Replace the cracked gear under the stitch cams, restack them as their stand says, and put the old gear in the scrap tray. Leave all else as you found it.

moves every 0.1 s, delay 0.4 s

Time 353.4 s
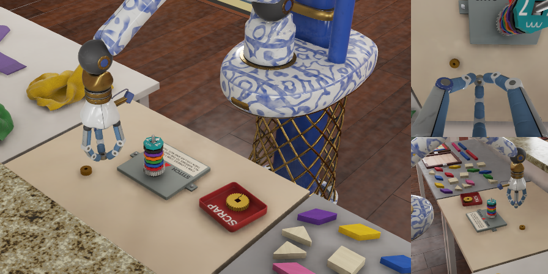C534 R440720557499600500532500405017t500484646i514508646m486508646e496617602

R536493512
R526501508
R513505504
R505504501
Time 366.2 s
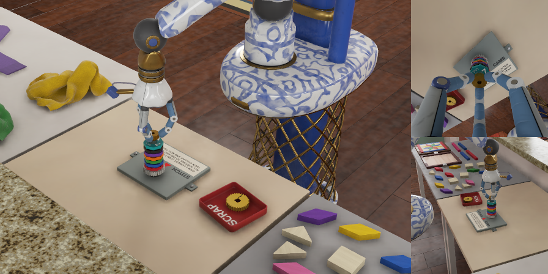C534 R470711567500600500548500588022t500480646i517509646m484509646e538609588

hold
R500499500500499500500t500511495i486492493m513491493
R500500500500498500500t500504498i495497498m504497498
R500501500500497500500t500499500i501500500m499500500
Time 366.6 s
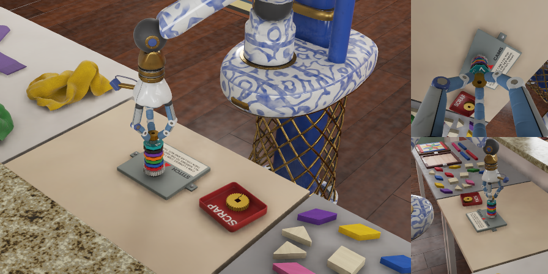C534 R470711566500600500572500569022t500480646i517509646m484509646e540611586

R501502501t500499500i501500500m499501500
R504501505t500498500i502501500m499501500e504499500
R507501509t500498500i502501500m498501500e506497502
R504501514t500496500i505503500m494504500e502495504
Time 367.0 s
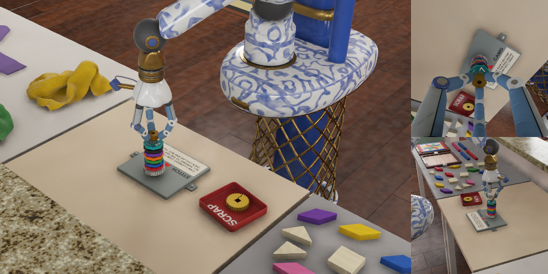C534 R470711566500600500571500571024t500480646i517510646m483510646e540611586

R499501519t500495499i507505500m492505500e498495505
R502501520t500498498i507504500e499494505
R509501518t500499498e504492506
R516500512t500501499m498501500e510492506
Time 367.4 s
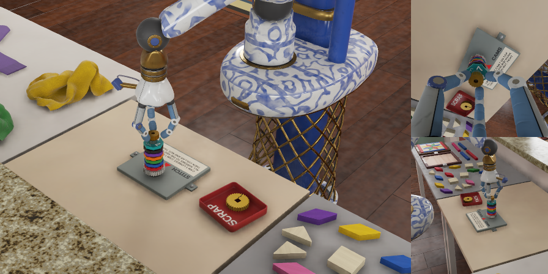C534 R471712568500600500570500572030t500473647i519510646m482510646e541610586

R520500506500499499500t500504499i501501500e514493506
R522501495t500506499
R520500484t500504499
R508500479t500498501
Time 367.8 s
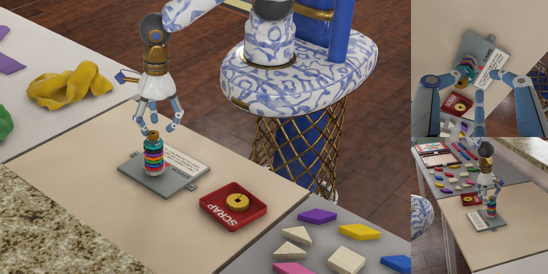C534 R472712575500600500570500571048t500463647i526515646m474515646e541607589

R497501480t500497502
R489501484t500495502
R483501490t500493503
R480500499t500493502
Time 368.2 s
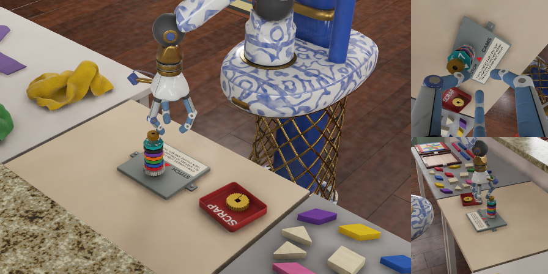C534 R480712573500600500570500572044t500472644i527515646m474515646e547606590

R480500508t500494502
R487500515
R494500518
R503500518t500501500
